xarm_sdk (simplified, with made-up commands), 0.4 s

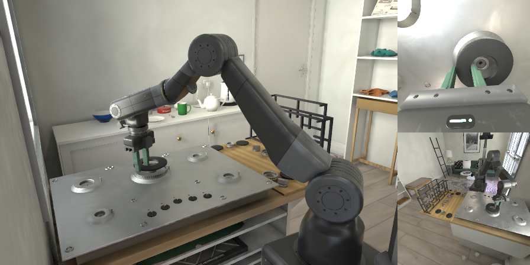R 599 338 99, 0 0 -100, 58 -81 0, 34. Base. Camera -372 528 519, 88 -38 -30, -40 -91 -4
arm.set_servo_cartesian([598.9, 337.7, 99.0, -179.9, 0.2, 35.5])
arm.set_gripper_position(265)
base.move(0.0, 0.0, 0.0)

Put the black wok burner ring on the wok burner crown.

arm.set_servo_cartesian([598.7, 338.5, 96.5, -180.1, 0.0, 35.5])
arm.set_gripper_position(173)
base.move(-0.1, -0.1, 0.0)
